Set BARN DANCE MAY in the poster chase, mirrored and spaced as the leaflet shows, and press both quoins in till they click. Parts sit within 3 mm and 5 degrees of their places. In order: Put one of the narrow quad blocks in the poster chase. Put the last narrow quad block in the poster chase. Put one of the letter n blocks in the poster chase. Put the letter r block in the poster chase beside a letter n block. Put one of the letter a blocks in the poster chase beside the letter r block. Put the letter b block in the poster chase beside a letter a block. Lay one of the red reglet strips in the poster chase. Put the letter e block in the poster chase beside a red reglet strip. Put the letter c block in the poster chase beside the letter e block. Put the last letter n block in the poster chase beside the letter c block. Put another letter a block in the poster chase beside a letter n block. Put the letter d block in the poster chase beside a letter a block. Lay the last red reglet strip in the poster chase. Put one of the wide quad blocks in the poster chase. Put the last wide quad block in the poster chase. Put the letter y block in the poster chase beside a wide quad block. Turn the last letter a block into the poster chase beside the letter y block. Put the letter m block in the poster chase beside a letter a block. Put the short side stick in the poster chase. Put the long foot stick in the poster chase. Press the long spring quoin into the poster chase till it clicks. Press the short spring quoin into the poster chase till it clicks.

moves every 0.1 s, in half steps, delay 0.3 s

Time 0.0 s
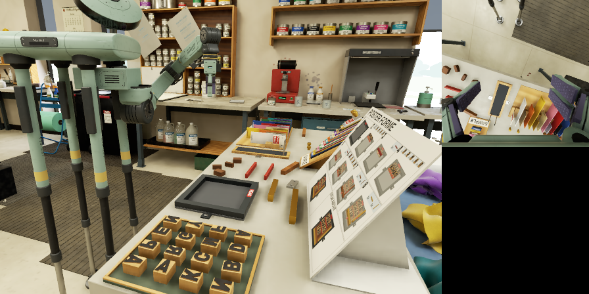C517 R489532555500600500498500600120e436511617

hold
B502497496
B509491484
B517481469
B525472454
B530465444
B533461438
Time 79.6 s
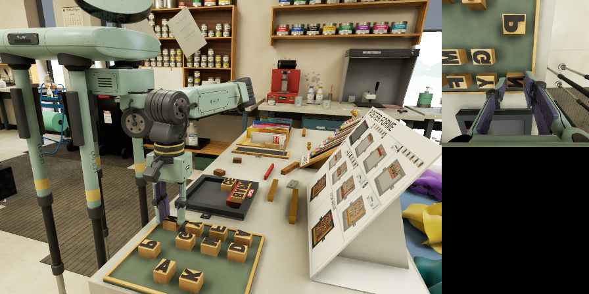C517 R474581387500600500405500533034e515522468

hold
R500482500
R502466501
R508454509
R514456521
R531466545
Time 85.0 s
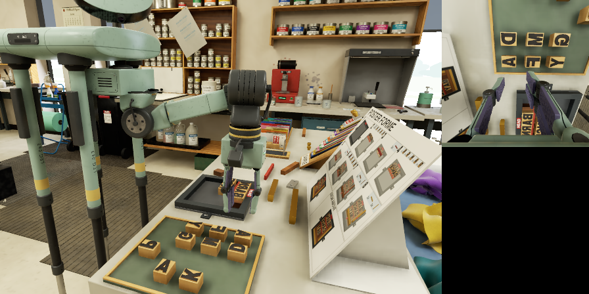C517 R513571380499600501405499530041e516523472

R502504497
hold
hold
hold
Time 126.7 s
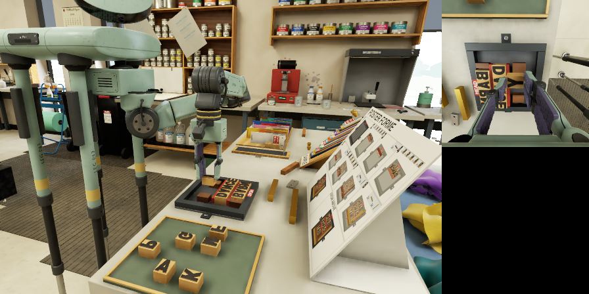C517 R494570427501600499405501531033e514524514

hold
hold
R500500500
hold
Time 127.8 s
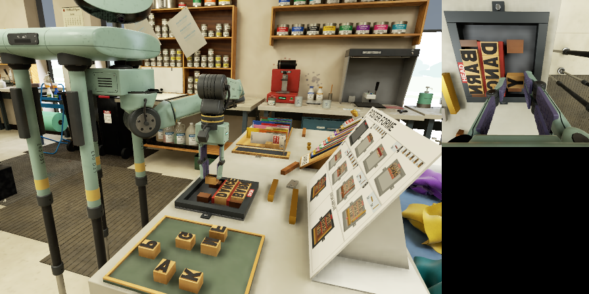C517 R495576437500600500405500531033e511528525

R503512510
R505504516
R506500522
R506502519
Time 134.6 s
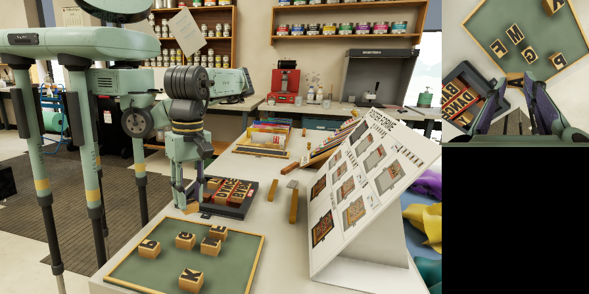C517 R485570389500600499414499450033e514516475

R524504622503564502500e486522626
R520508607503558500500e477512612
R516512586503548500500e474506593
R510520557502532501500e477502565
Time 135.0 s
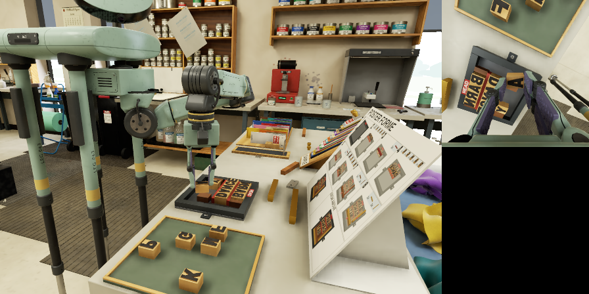C517 R490570415500600499400500495033e517524500

R506522529502516501500e484494535
R503514510e493494512
hold
hold
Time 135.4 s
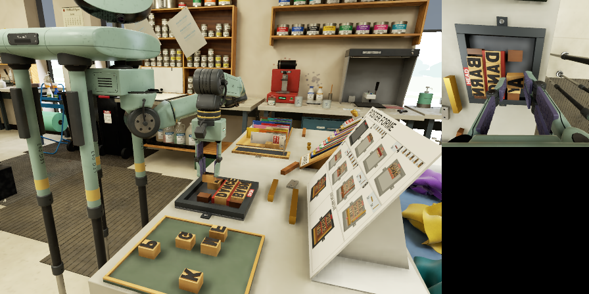C517 R493572433500600499404500529033e512526521

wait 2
R500508500
R502516501
R502524501
R500526500
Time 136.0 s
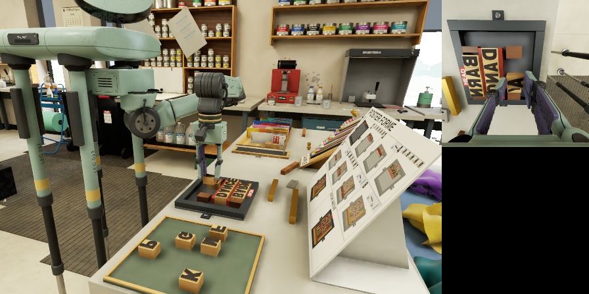C517 R493574434500600500405500531033e511525522

R500524500
R500520500
R503514502
R506506502
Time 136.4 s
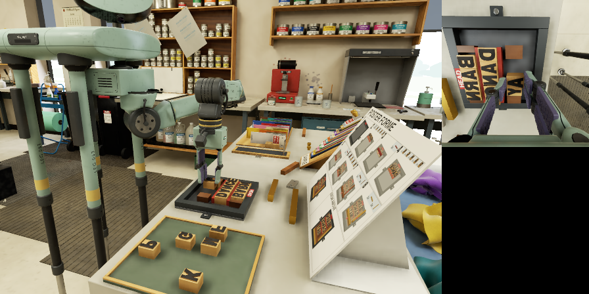C517 R494578434500600500405500531033e512527522

R505502504
R503502502500500500510
R500502500500500500504
hold
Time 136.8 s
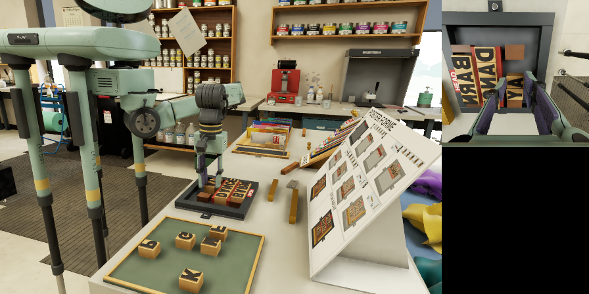C517 R494581435500600500405500531033e512528523

R500500500
hold
hold
hold
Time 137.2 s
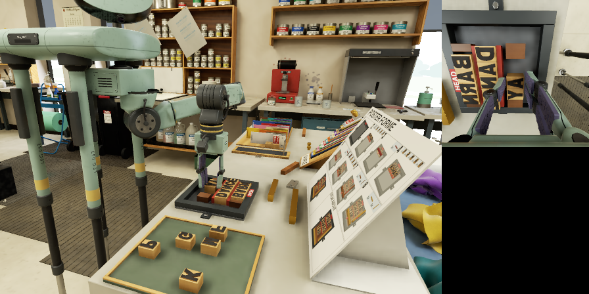C517 R494582435500600500405500531037e512529523

R500488500
R498476499500500500504
R499464492
R501460478
R503464452
R504472424
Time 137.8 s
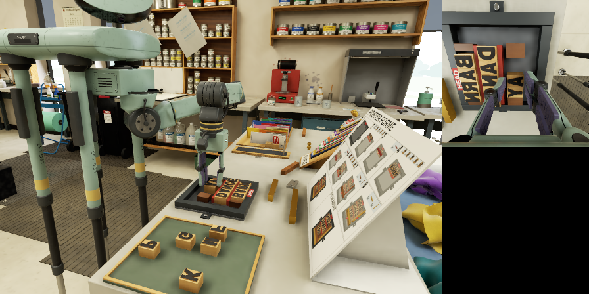C517 R494579435500600500405500531038e511527523

R504484394
R504490374
R504496364
R505500362
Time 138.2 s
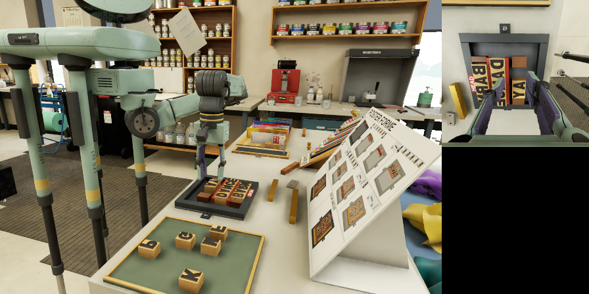C517 R495573428500600500405500531041e514522513

R505502362
R506502365
R506504375
R504510394
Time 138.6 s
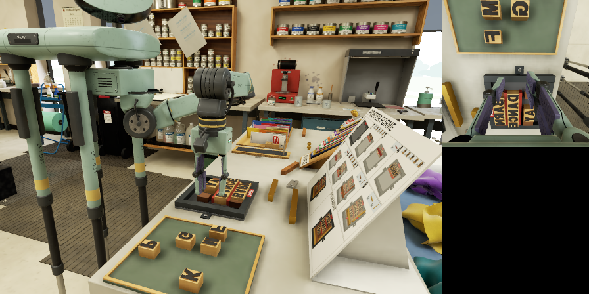C517 R496571398499600501405499531041e516519486

R504514428
R503516460
R503512482
R502506494498502499500
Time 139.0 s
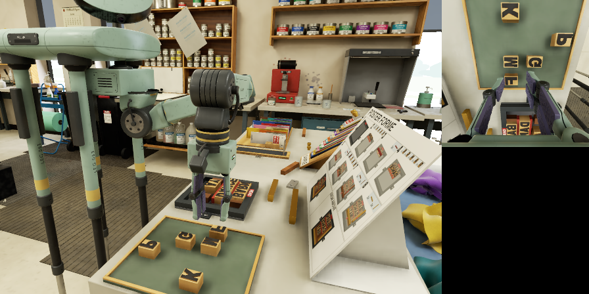C517 R497571375499600501405499531041e512520461

hold
hold
hold
R498510499
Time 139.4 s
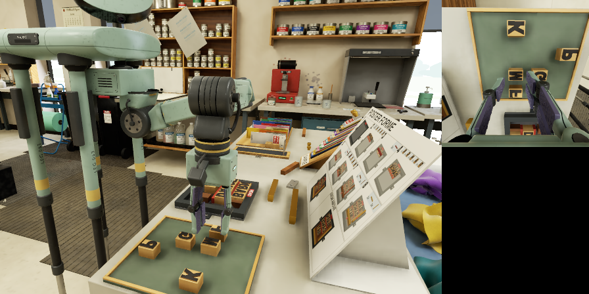C517 R497574367500600500405500531041e511521456

R500520497500502500500
R500528497
R501528498
R500526500
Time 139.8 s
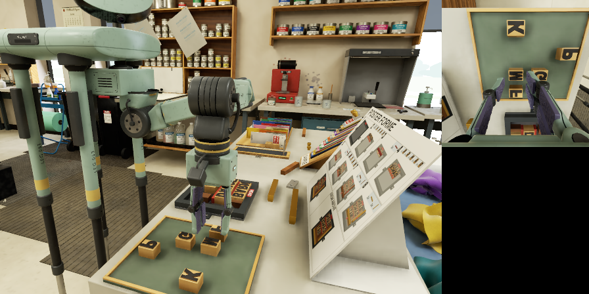C517 R497574367500600500405500532041e511521456

R500520500
hold
R500504500
hold
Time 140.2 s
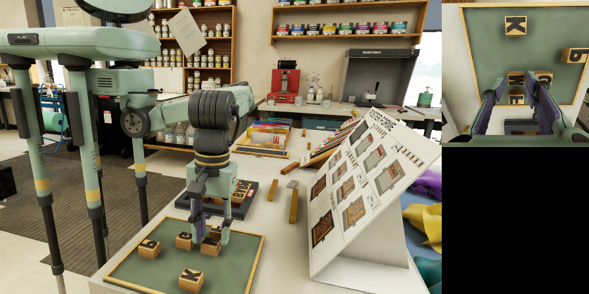C517 R497580367500600500405500533041e512524456

R500500500500500500487
R500500500
hold
hold
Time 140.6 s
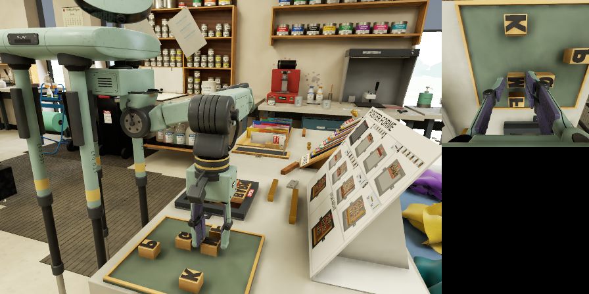C517 R497581367500600500405500533041e512525456

hold
hold
hold
hold
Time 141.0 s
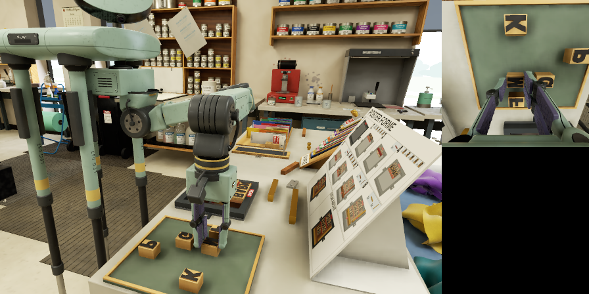C517 R497581367500600500405500533033e512525456

R500482500
R499466502
R498454509
R497458520
R497466548
R494474575
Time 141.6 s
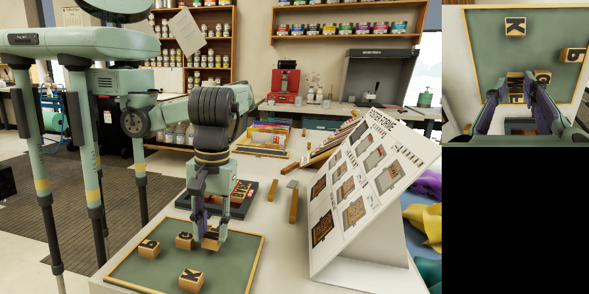C517 R497577367500600500405500533033e512523456

R492484601e522494594
R489492619502498501500
R489498629
R488500630
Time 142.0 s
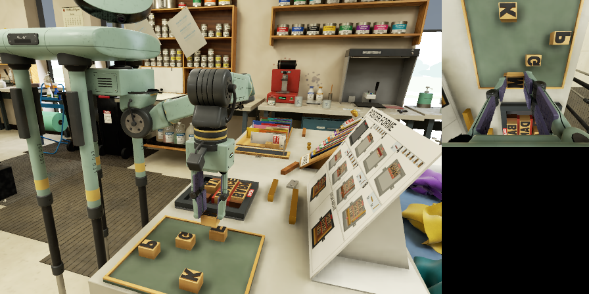C517 R496570379501600499405501533033e513519465

R487502628
R489504626502498501500
R489508612
R491514593
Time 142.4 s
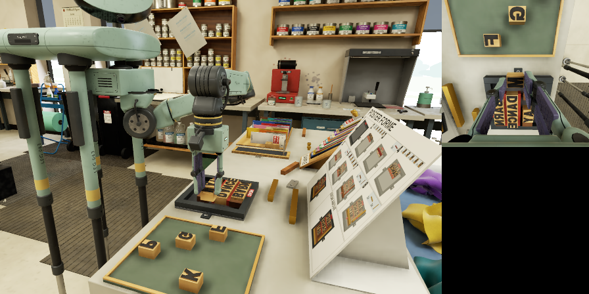C517 R494570405501600499405501532033e516518489

R495518561
R499520532
R499514512
hold
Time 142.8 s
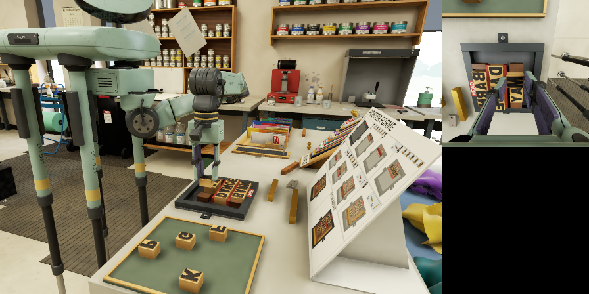C517 R492572426501600499405501531033e514521512

hold
R500500500
hold
hold
R501508498
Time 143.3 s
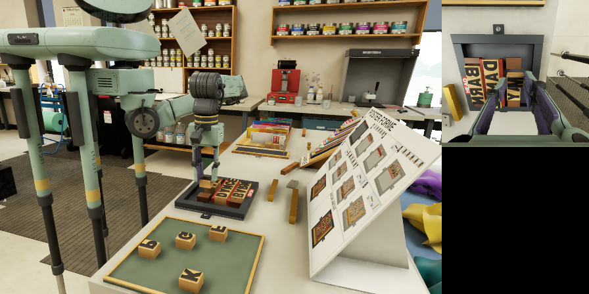C517 R491574429500600500405500531033e513522516

R501516498
R501524498
R500526500
R500526500
R500520500
R504512501
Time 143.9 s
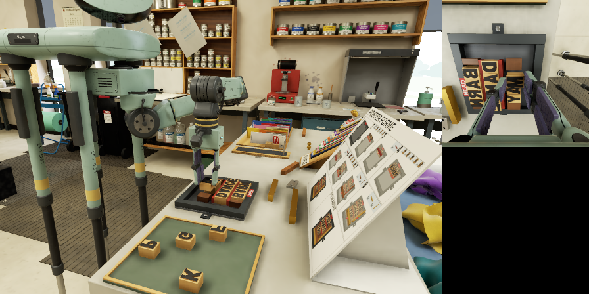C517 R491577428500600500405500531033e513524516

R506506502
hold
R502502501500500500510
R502502501500500500504
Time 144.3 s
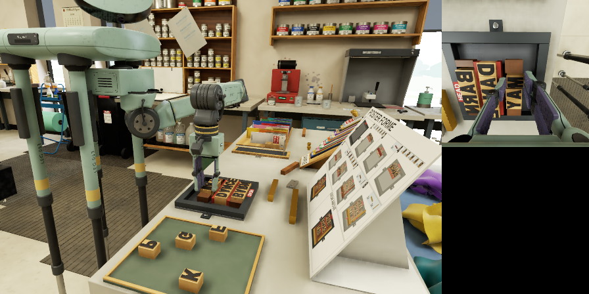C517 R492581428500600500405500531033e514526516

hold
hold
hold
hold
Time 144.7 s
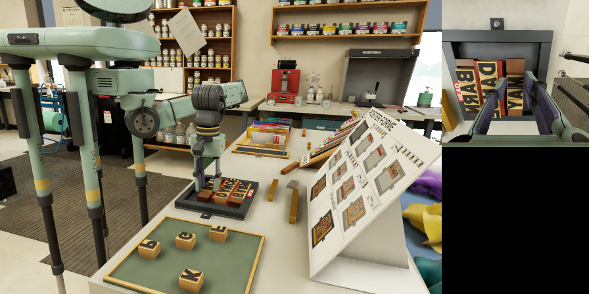C517 R492582429500600500405500531037e514526516

R500488500
R500476500500498500492
R505464504500494500500
R513458510500484500500
R532462524500462500500
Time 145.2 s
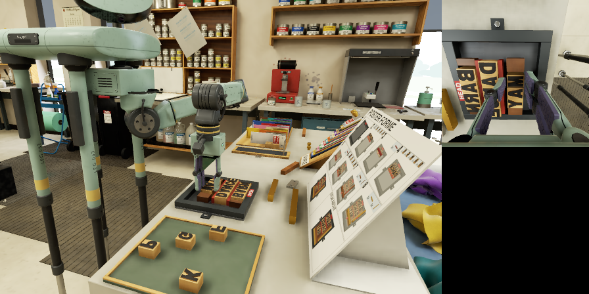C517 R492580429500600500405500531037e514526516

R550474537500440500500
R569486548500420500500
R581494558500406500500
R585498560500400500500e463486557
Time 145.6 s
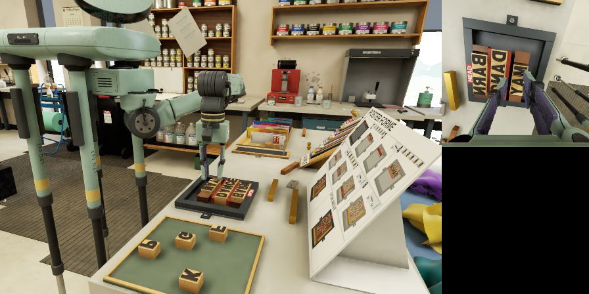C517 R497572432500600500401500512029e511521520

R586500562500398500500
R585500560500398500500
R583502562500400500500e471488533
R583500562501400498500e484510528
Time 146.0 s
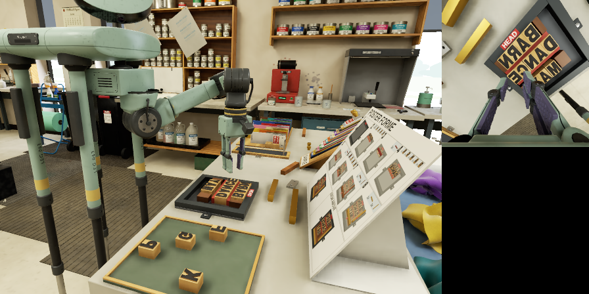C517 R513571444500600500415500448029e504518532

R586500562501398498500e488512523
R586500562500398500500
R585500560500400500500
R586500562501398498500e492490504
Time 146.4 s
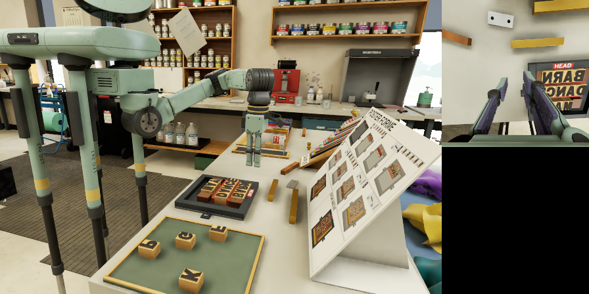C517 R531571457500600500472500404029e498517540

R583504559503400500500e506516502
R573512552501412498500e509520502
R559520541501430498500
R537526525501456498500
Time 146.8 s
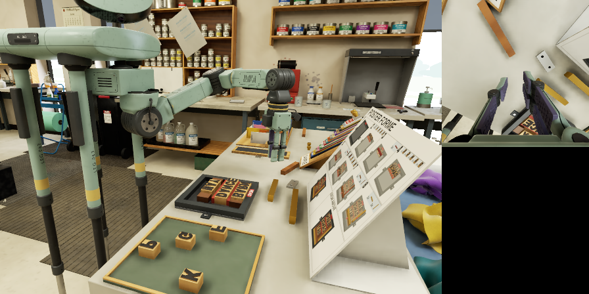C517 R549571469500600499542500409029e495516542

R517528510501478498500
R505520504
R500508500
hold
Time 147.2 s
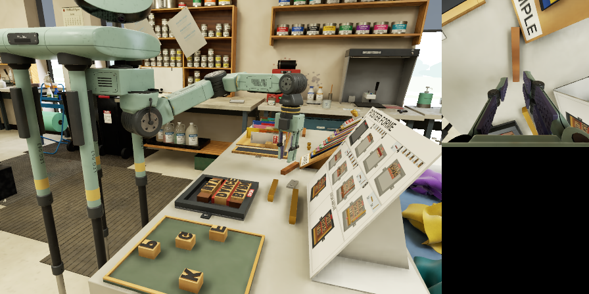C517 R559576477499600500577500436029e497519542

hold
hold
R501508498
R500518497500502500500
R500526497
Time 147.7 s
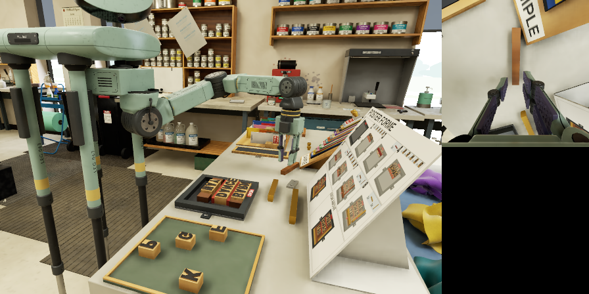C517 R560577477500600500578500437029e497520542

R498528499
R500524500
R500518500
R500510500
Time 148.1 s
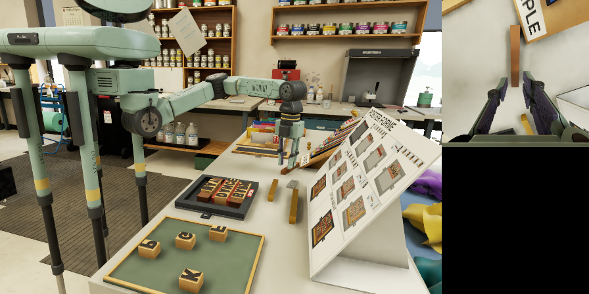C517 R560581477500600500577500437029e498521543

hold
hold
R500500500500500500482
hold
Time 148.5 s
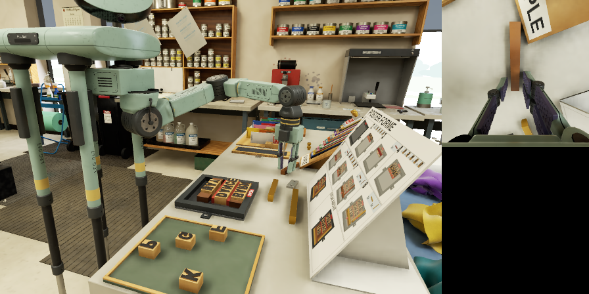C517 R560584477500600500577500437029e498523543

hold
hold
hold
hold
hold
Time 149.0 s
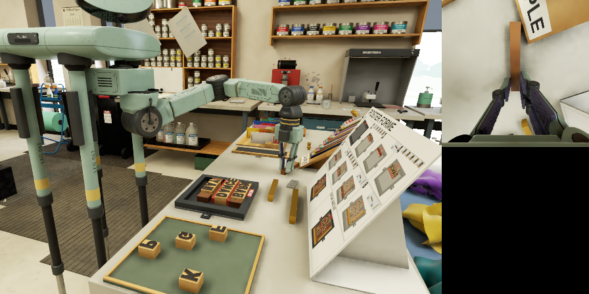C517 R560584477500600500577500437017e498523543

hold
R500482500
R500464500
R494450495500504500500
R485452486500508500500
R465460469500516500500
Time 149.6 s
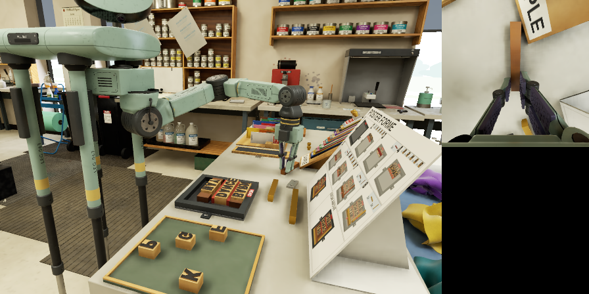C517 R560584477500600500577500437016e498522543

R445470449500526500500
R422482430500538500500
R409492418500546503500
R403498413500548503500e518500476
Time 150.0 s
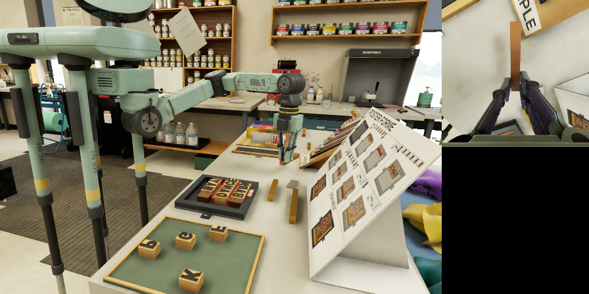C517 R556574474500600500573500432016e497518542

R398498409499550502500e524502468
R396500408499550502500
R398500409499550502500
R398500406499552502500
